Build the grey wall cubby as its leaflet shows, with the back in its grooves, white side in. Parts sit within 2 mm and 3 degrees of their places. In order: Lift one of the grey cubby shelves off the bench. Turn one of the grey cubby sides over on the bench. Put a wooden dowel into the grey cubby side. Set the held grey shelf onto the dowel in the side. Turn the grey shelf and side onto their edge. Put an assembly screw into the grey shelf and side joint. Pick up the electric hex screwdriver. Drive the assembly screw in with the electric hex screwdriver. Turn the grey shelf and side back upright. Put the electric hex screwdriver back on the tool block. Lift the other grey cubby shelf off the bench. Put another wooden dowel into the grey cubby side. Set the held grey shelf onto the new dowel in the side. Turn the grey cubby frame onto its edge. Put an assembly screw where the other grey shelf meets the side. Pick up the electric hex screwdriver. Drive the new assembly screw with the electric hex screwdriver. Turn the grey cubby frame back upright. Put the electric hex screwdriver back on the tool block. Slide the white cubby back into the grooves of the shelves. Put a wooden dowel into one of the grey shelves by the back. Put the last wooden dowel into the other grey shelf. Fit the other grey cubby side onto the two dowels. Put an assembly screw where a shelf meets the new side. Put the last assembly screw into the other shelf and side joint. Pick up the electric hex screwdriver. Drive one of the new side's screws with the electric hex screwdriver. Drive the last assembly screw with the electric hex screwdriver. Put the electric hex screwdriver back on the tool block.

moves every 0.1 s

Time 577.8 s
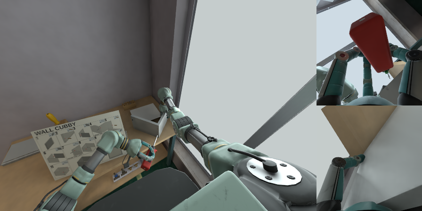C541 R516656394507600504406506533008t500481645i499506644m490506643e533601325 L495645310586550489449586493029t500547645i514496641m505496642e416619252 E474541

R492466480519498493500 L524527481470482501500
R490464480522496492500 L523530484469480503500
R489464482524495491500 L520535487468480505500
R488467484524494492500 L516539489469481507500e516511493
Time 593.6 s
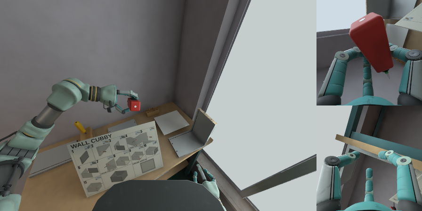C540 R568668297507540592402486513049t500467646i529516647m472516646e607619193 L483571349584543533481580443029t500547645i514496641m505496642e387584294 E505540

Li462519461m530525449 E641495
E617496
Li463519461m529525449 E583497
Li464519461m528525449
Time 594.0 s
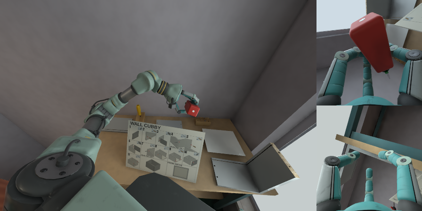C539 R594668257548540578419486557049t500467646i529516647m472516646e581620147 L543571343590543490457580458029t500547645i514497641m505496642e432584339 E532539

Li465519461
Lm527525450
Li467518462m526525451
hold
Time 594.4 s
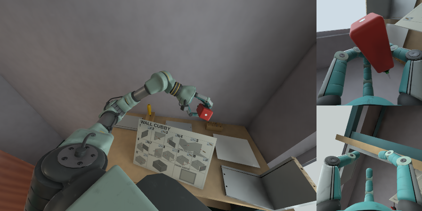C539 R597668246557540572426486566049t500467646i529516647m472516646e571620138 L557571337588543479453580464028t500547645i513496640m504496640e446584346 E539539

Li468518463m525525452
Li469518464
L497499500499499501500i467518465m527525454
L491502504496497501500i466519465m528525454
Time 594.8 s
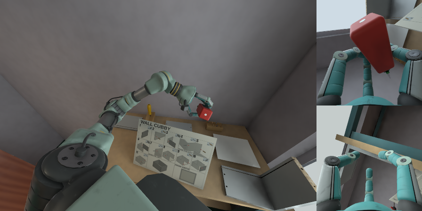C539 R597668246557540572426486566049t500467646i529516647m472516646e571620138 L557571337588543479453580464028t500547645i513496638m504496639e446584346 E539539

L482508510492494502500i465519465m529525454
L469515519487491503500m530525454
L458520526482488503500i464519465
L450524533479486503500i463519465m531526454
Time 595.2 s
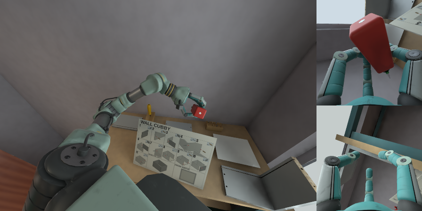C539 R597668246557540572426486566049t500467646i529516647m472516646e571620138 L550575342588543481454574452028t500546645i513495639m504496640e437584343 E539539

L446525536478486502500
L445526537478486502500m532526453e448497477
L446526537478486501500i462520463m532526452
L447527536477486500500
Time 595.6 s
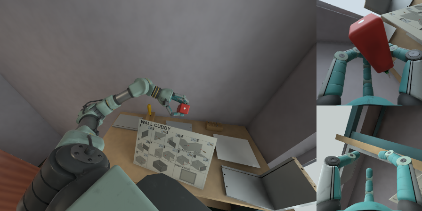C539 R597668246557540572426486566049t500467646i529516647m472516646e571620138 L536582352590541484460562432028t500546645i513495640m504495641e420584337 E539539

L447528536477486500500
L447528535476486499500m533526451
L447529535476485499500i461520462
L448529535476485498500
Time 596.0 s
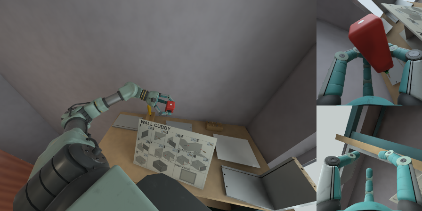C539 R597668246557540572426486566049t500467646i529516647m472516646e572620138 L518592365592537489473540412028t500546645i513495640m504495641e408582329 E539539

L449530535476485497500
L450530536477485496500e489516482
L451531537477485496500e499530483
L451531538478486495500e509542484
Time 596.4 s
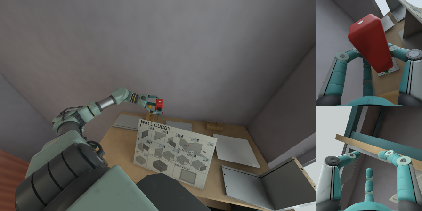C539 R597668246557540572426486566049t500467646i529516647m472516646e572620138 L503602376595531495489518402027t500546645i512495641m504495641e404585324 E539539

L453531539479486494500e518545487
L455530539481487493500e526544493
L461526536484489493500m534526449e530538498
L470520529488492494500e530529503
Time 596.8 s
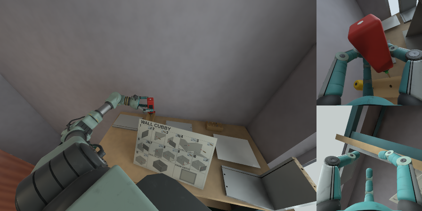C539 R597668246557540572426486566049t500467646i529516647m472516646e572620138 L491610388597525502502500400027t500546645i512495641m504495642e410598321 E539539

L481514519492495496500e524519505
L490507510
L496502503498499499500
L499499500
